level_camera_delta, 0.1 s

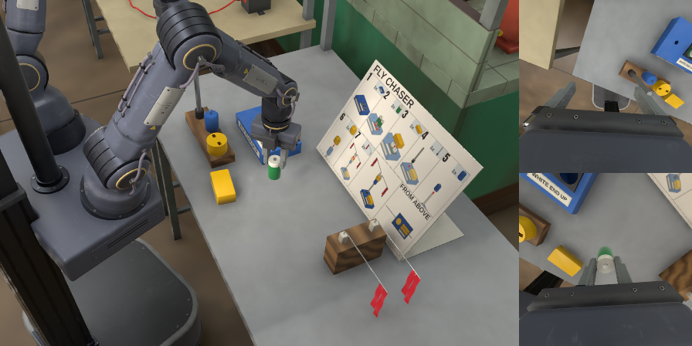R 45 980 952, 0 100 -1, 92 -1 -40, 32. L -226 866 1319, 0 100 0, 69 0 -72, 110. Base. Camera 1109, 1 73 68, 100 -1 0

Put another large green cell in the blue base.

R503495552500489500468 L500500500500500500500 B500500500
